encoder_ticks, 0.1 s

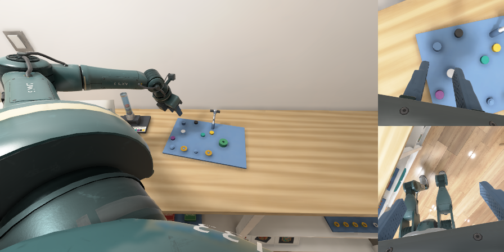R joints 135 46 -106 109 -55 97 -119, 372 -188 396, 0 0 -100, 0 -100 0, 110. L joints 34 93 -51 103 -103 47 25, 442 514 131, 47 5 -88, 13 -99 1, 36. Torso joints 401. Base. Head 46 42. Camera 87 60 555, 52 54 -67, 72 -69 0
3589,2573,846,3292,1421,3154,695,110,2435,3105,1468,3221,878,2580,2327,36,401,0,0,2048,2572,2525

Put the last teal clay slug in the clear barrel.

3589,2573,846,3292,1421,3154,694,110,2445,2986,1486,3218,765,2643,2384,36,401,0,0,2048,2571,2526
